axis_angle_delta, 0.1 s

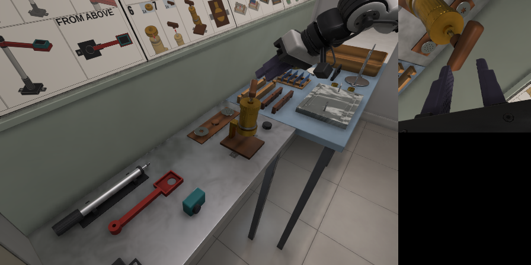R 723 -197 254, 68 -1 -74, 47 77 42, 30. Camera 600 351 501, 40 -66 -63, -86 -50 -2

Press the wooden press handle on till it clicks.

position: 0.6 0.2 0.4; rotation: 0.31 0.76 -0.57 10.6
